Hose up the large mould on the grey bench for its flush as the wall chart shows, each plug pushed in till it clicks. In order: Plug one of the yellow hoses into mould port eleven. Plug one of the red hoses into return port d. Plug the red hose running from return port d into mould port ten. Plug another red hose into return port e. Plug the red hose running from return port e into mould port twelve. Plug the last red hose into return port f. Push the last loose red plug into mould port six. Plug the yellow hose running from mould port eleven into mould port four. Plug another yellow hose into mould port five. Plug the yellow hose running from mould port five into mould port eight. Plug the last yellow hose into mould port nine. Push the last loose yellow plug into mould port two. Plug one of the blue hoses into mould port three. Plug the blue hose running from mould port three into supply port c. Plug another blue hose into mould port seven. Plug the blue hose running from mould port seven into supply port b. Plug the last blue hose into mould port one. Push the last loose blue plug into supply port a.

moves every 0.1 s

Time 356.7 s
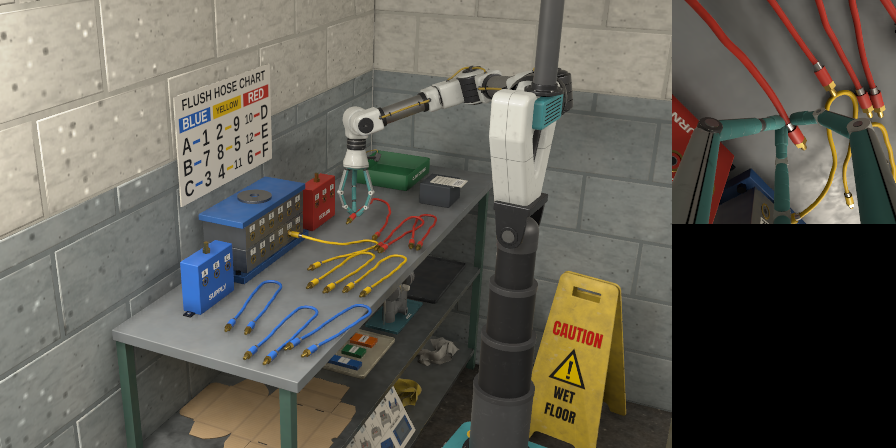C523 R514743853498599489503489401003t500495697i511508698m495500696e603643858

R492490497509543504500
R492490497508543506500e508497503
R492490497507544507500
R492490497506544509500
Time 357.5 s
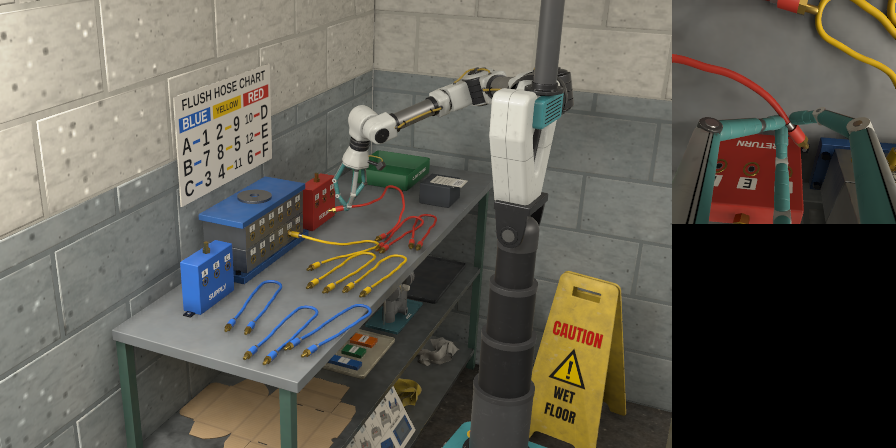C523 R507737854482597515418493443003t500495697i511507698m495499696e608644859

R492494497502541515500e504511499
R493498498501538515500t500525488i462477479m532485482
R492502498501533514500t500521491i467480483m527488486
R490507501500524510500t500523489i464479481m530486484
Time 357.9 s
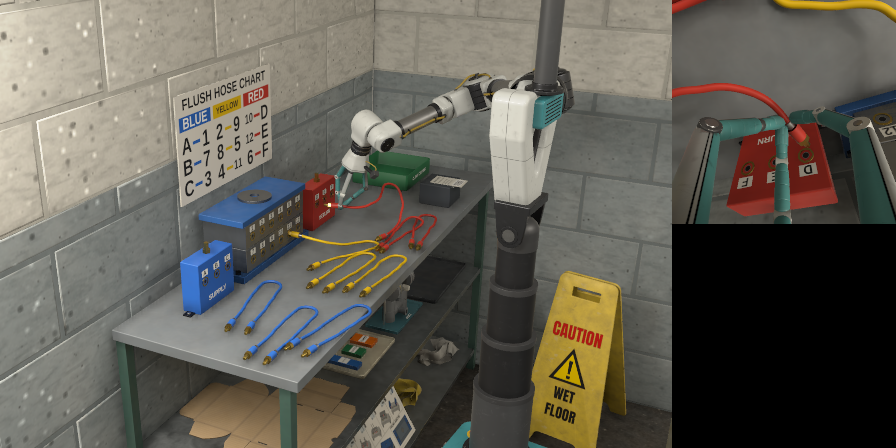C523 R504737855475593525404480480003t500495697i512507698m495500696e609648859

R487509503500514506500t500526487i460477478m534484481
R489507503t500530485i456474474m538481477
Rt500532484i454473472m540480475
hold
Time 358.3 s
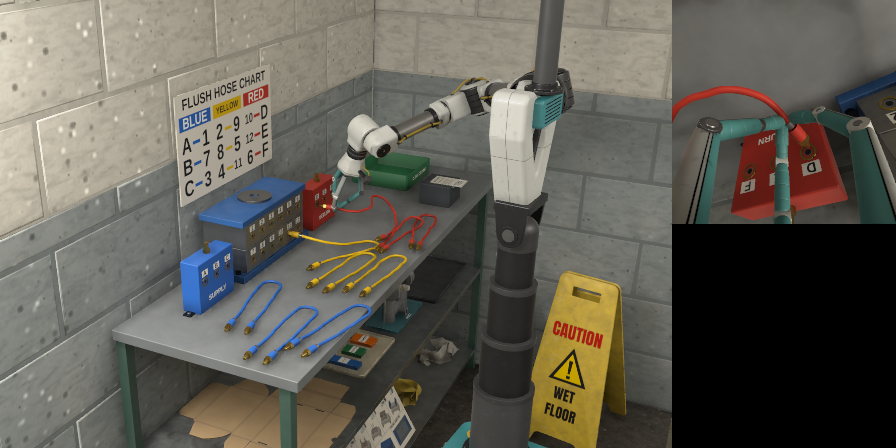C523 R501740856474593527404477488003t500495697i512507698m495500696e606651857

hold
Ri454473472
Rm538484477
hold
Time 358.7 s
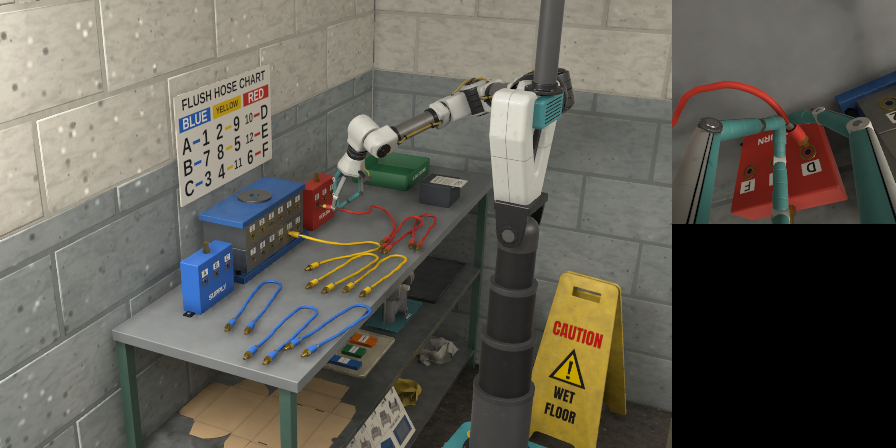C523 R501740856474593527404477488003t500495697i511507698m496496695e606651857

hold
R499497500t500532483
R497496502m540484476
R496495504
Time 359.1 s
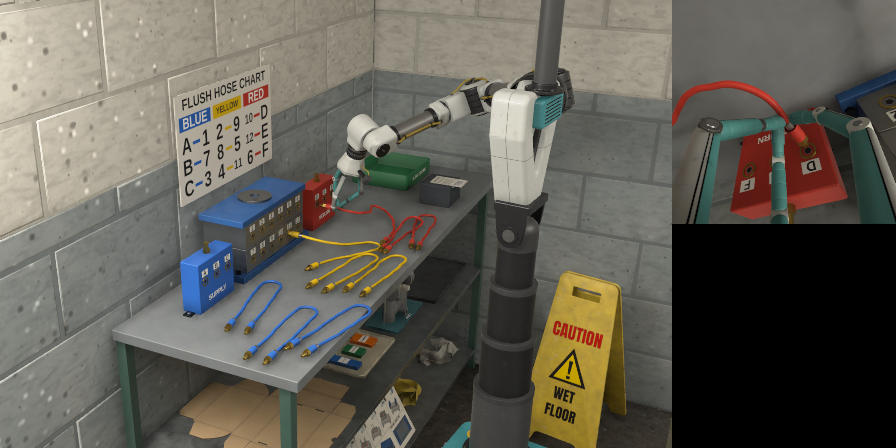C523 R500739857474593527404477488004t500496697i511507698m494495696e606651857

R495495504
R495497504
R495499503
R496500502
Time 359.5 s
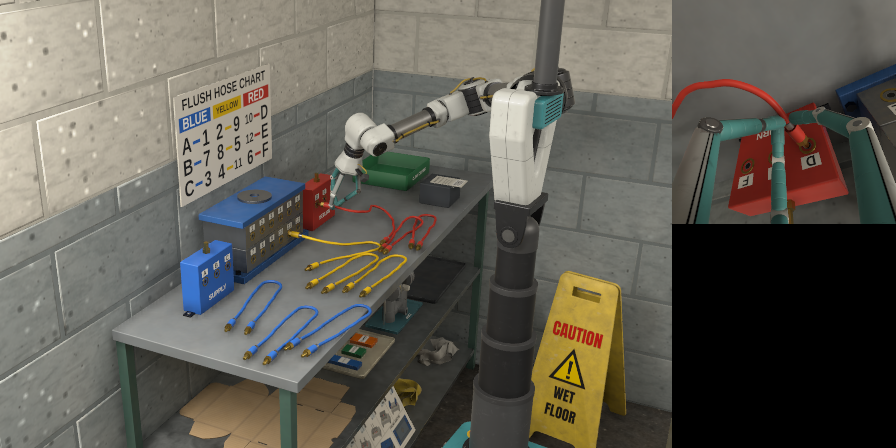C523 R499739859474593527404477488004t500496696i511507698m494495695e605651857

R496501502
R496500502
R496500502
R495499501501502501500
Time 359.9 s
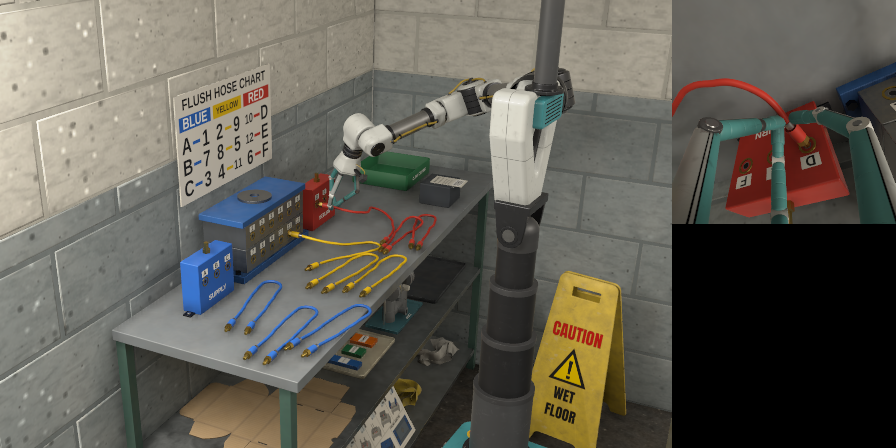C523 R497740860474593527404477488004t500495697i511506698m494495695e604651856

R494499500501503502500
R493498499501504502500
R493498499501504502500
R493498499501503502500
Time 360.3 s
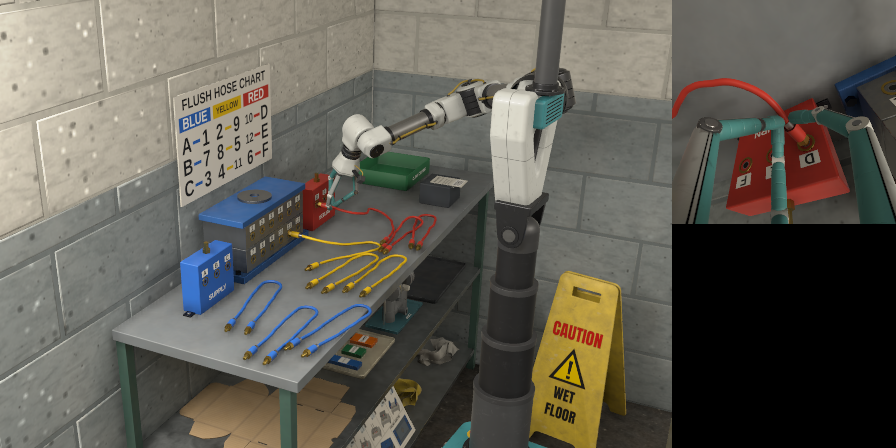C523 R496740860474592529404475491004t500495697i511506698m494495695e603652856

hold
hold
hold
R496496500
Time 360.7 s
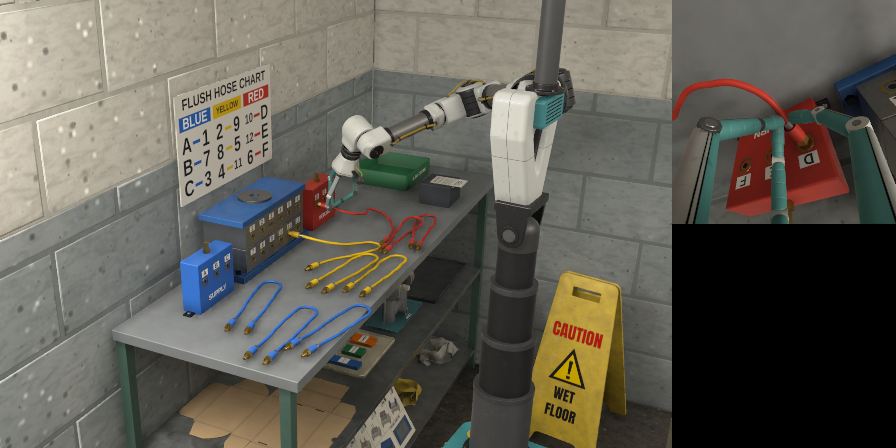C523 R496740859473592530404475492005t500494697i511506698m494495695e603652855

R494495501
R492495501
R490495502
R488495503
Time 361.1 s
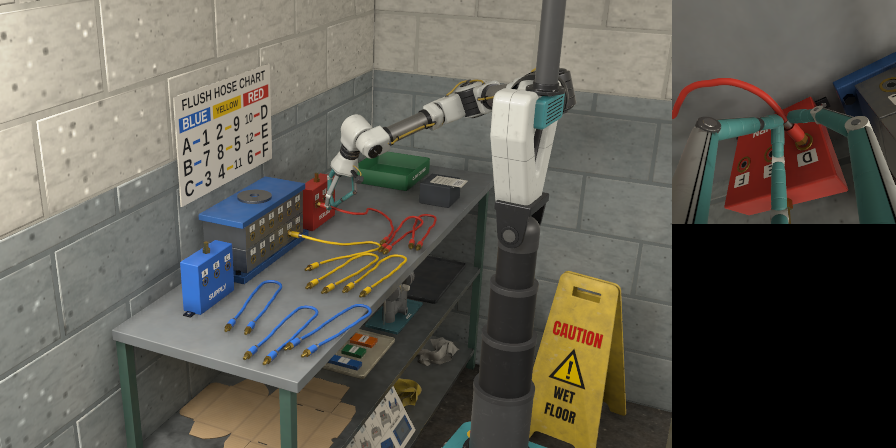C523 R495739860474592529403475492005t500493697i511504698m496493695e602652855

R487495504
R485494504
R484494505
hold
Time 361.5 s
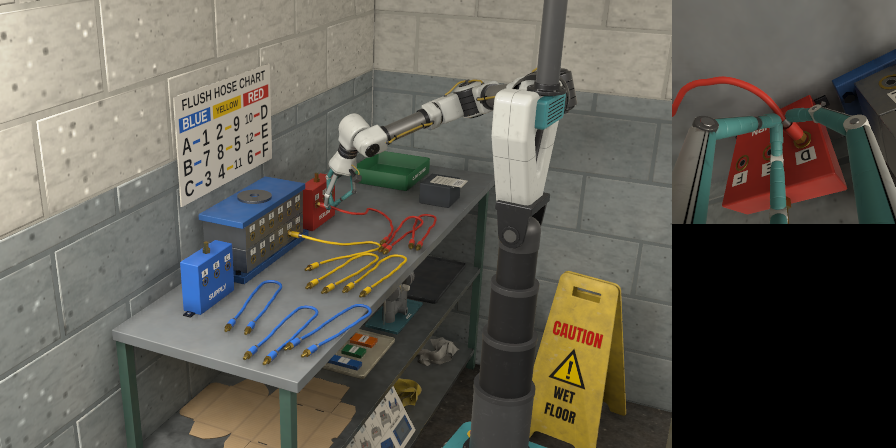C523 R494739860475592529403476492008t500490698i512501698m496492694e600652854

hold
hold
hold
hold
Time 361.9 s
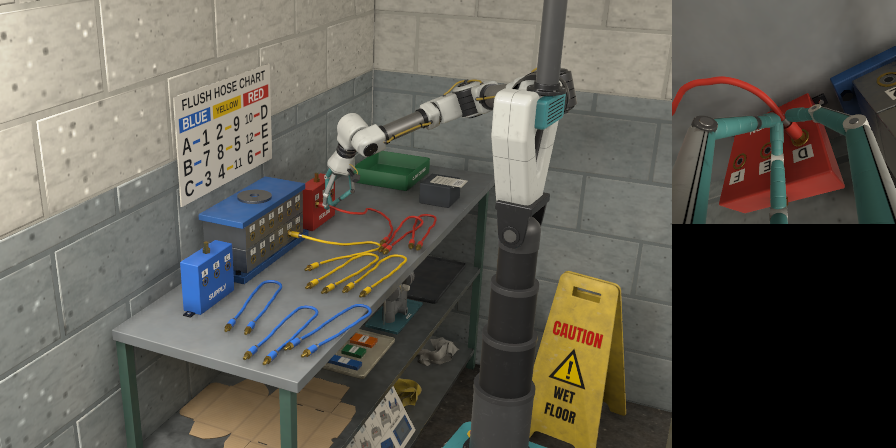C523 R493739860475592529403476492008t500490697i512501698m497492694e599652854

R496497501t500534485i457481476m532488481
R500498499t500519493i474491488m515497493
R503499498t500499500i495503499m494509503e508498504
R504499497t500492502i503507501m486514505
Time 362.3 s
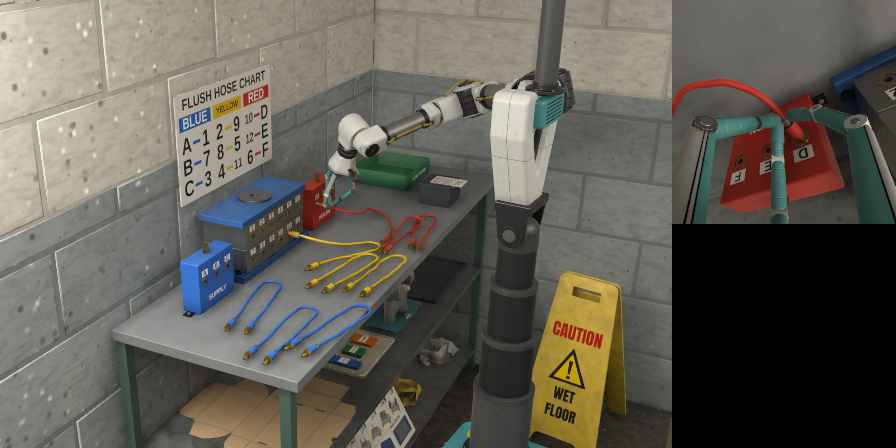C523 R494739860474592530404475492008t500490697i513503699m495495695e600652855

R504498496t500491502i504508501m485515506
R506495496t500491503i504507501m488514505
R508486495t500492502m497507501
R511477494500498499500i500500501m501502500
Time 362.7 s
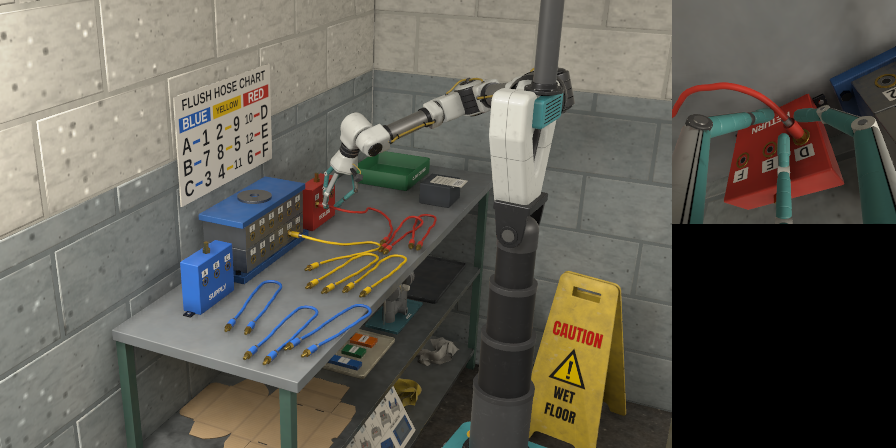C523 R495737859473592530404474492028t500479700i516511700m482510700e602651856

R516475493499490497500t500500499i499499500m502499499
R523480491498479493500t500503500i499498500m502499500
R531488489496470491500t500504499
R535493488495464490500
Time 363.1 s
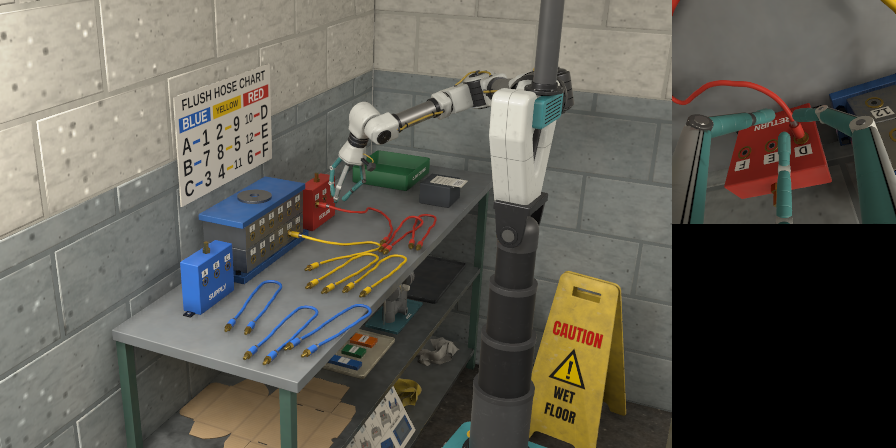C523 R503731856474594521406480471024t500482700i516509700m484509700e609646859

R538497486495461491500e533483512
R539498486494460492500e535482511
R539499486494459494500
R539500486494459496500
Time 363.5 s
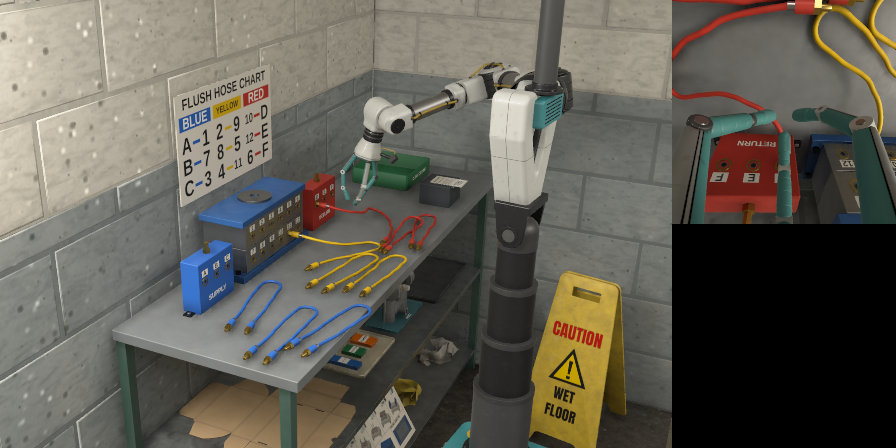C523 R515731851476597504427485434023t500482699i516509700m484509700e620641863

R539500486493459498500
R539500486493458499500
R539502486493458501500
R538505486493459503500
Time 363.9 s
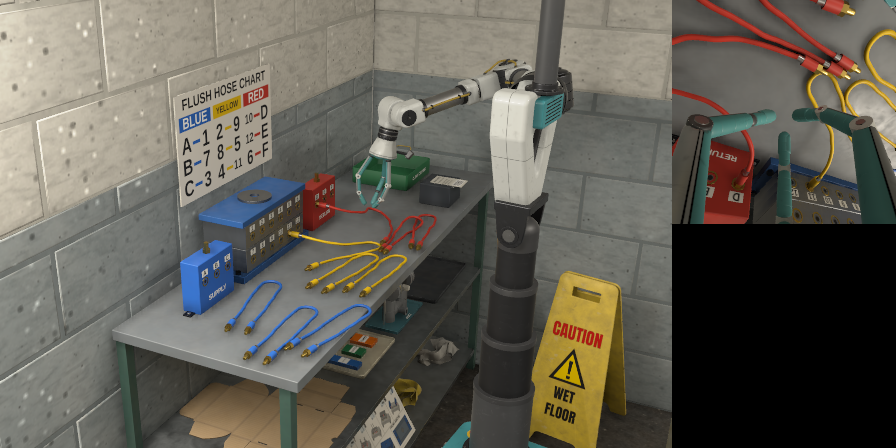C523 R528732846478597486463479409023t500482699i516509700m484509700e631639864

R535513487493461505500
R530521489493464506500
R520528493494472505500e508507499
R511531496496482503500
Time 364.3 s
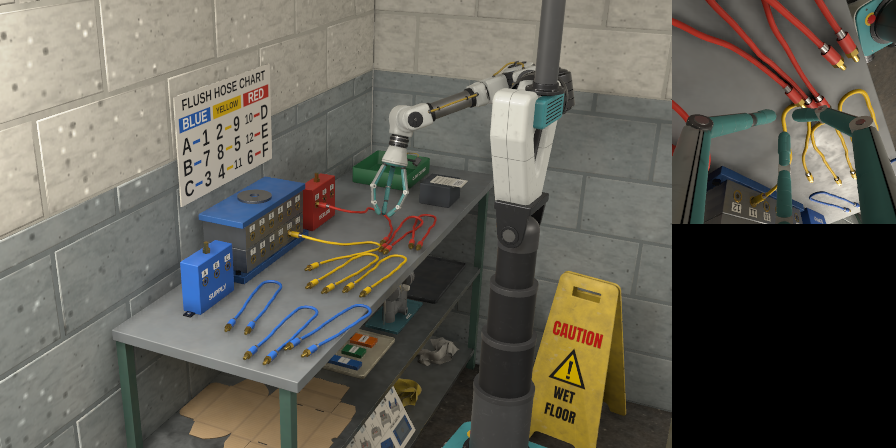C523 R537739842481594472500471404023t500482699i516509700m484509700e638640864

R504523498
hold
R501504498
hold
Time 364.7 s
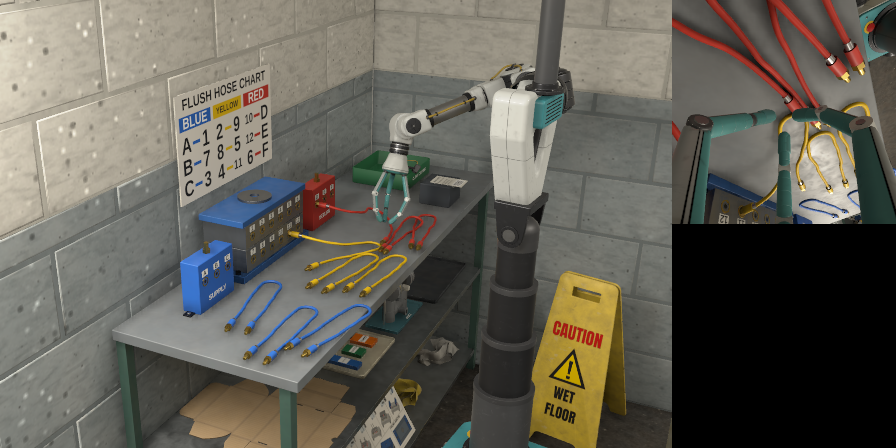C523 R537744841481593470505470405023t500482699i516509700m484509700e637642864

hold
hold
R500504496500497500500
R499509494500495500500
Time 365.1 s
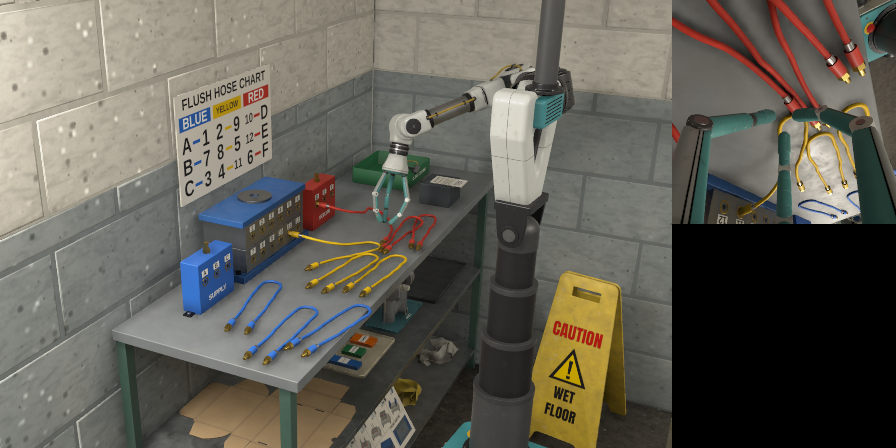C523 R537745841482593469506470405023t500482699i516509700m484509700e636642864

R499517493500493500500
R499522493500493501500
R500524494500494501500
R500523495
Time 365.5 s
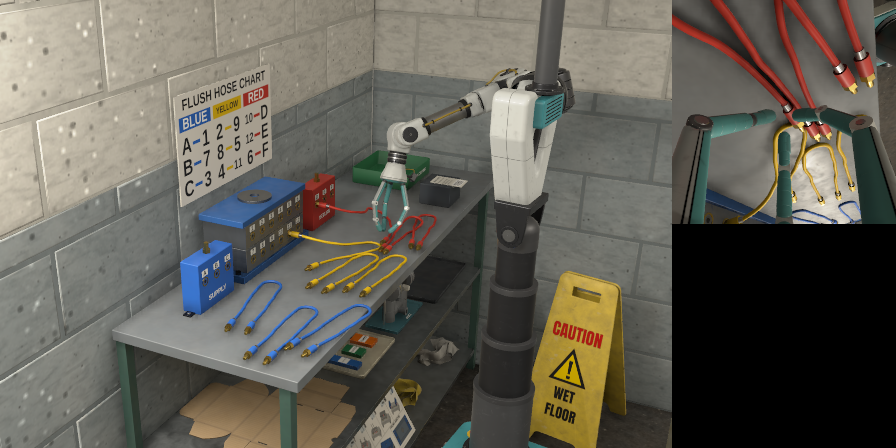C523 R537751839484593468513470406023t500482699i516509700m484509700e633645863

R500519497
R500514498
R498508499
R497504499
